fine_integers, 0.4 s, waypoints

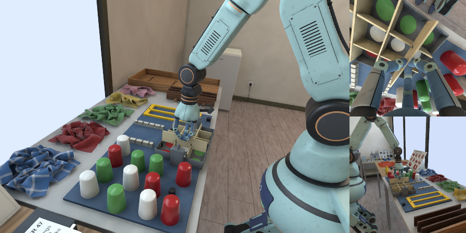R 369 -90 894, 0 1 -100, 6 100 1, 0, tips 0 -9 145, 4 4 145, -6 4 144. Base. Camera 265 562 1331, 20 -86 -47, -96 -26 8
36900,-8968,89375,991,31393,160,0,0,-911,14482,420,411,14531,-563,417,14448,0,0,0

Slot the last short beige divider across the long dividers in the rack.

36944,-8816,89087,1153,31401,25,3749,0,1813,12473,-2802,-1612,11105,2606,-1483,11217,14,44,0
